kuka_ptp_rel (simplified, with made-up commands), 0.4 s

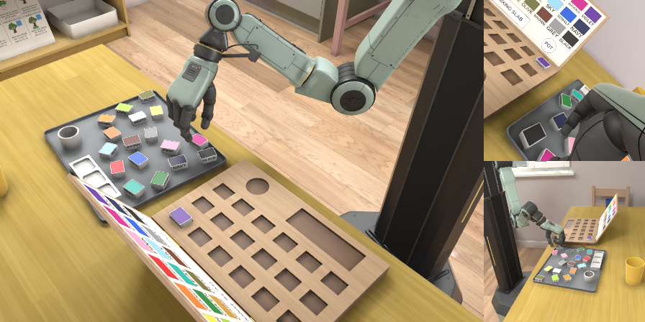R joints 37 17 108 32 -101 -48, 553 -209 932, 1 -1 -100, 92 40 0, 22, tips 20 28 149, 20 85 150, 7 52 89, -13 48 80. Torso joints 663. Base. Camera 865 564 1607, -36 -64 -68, -87 49 0

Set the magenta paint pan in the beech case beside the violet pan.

PTP_REL {A1 1.55, A2 -1.40, A3 0.17, A4 -1.34, A5 2.22, A6 3.10}
